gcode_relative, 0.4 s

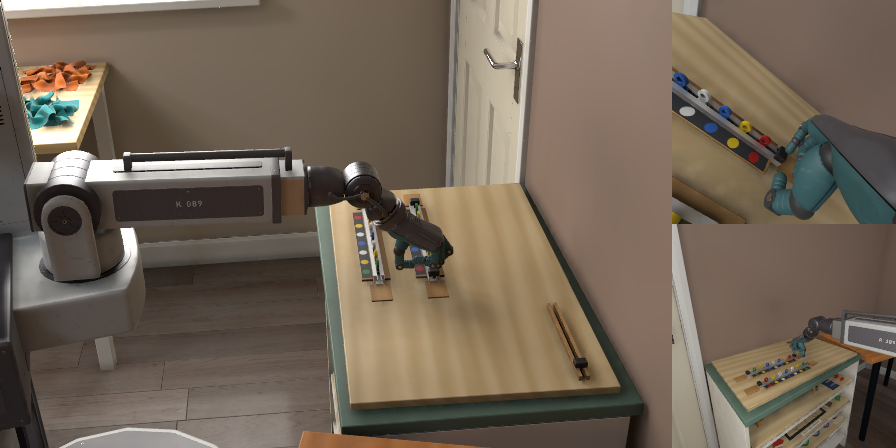R 661 -109 823, 2 1 -100, 97 -26 2, 14, tips 17 25 104, 17 71 106, 6 36 86, -9 32 78, -18 32 70. Base. Camera 101 -1509 1793, 23 84 -50, 96 -29 -3

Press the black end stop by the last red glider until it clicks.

G91 G1 X-1.0 Y-0.4 Z-11.3
